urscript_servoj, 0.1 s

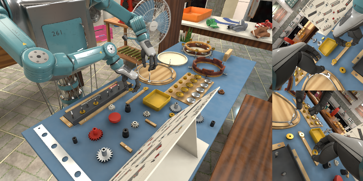R joints 66 2 -93 89 26 -72 72, 436 112 59, 0 -1 -100, 91 40 0, 17, tips 15 32 124, 24 64 126, 6 62 125. L joints 26 54 -32 128 36 -76 40, 436 250 128, 0 0 -100, -98 17 0, 29, tips 15 -25 125, 24 -69 125, 7 -69 125. Torso joints 355. Base. Camera 885 -393 560, -50 62 -60, 77 64 1
servoj([1.1547, 0.0270, -1.6197, 1.5495, 0.4546, -1.2643, 1.2521]) # right
rq_move(211) # right
set_thumb([0.015, 0.032, 0.124]) # right
set_index([0.024, 0.064, 0.126]) # right
set_middle([0.006, 0.062, 0.125]) # right
servoj([0.4484, 0.9457, -0.5546, 2.2311, 0.6210, -1.3267, 0.6946]) # left
rq_move(178) # left
set_thumb([0.015, -0.025, 0.125]) # left
set_index([0.024, -0.069, 0.125]) # left
set_middle([0.007, -0.069, 0.125]) # left
set_torso([0.355])
set_base([0.000, 0.000, 0.0000])

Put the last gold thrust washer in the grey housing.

servoj([1.2025, 0.1367, -1.6517, 1.7219, 0.5121, -1.2054, 1.1576]) # right
rq_move(250) # right
set_thumb([0.016, 0.045, 0.120]) # right
set_index([0.023, 0.056, 0.123]) # right
set_middle([0.006, 0.056, 0.123]) # right
servoj([0.4544, 0.8235, -0.6411, 2.1385, 0.4920, -1.3021, 0.6917]) # left
